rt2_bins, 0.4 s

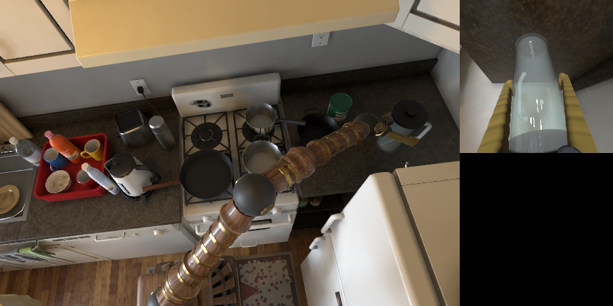R 621 -1102 121, 24 -74 -63, 95 31 0, 129. Camera -27 -409 1356, 46 5 -89, -9 -99 -11

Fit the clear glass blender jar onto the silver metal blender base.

0 128 128 149 128 128 128 37
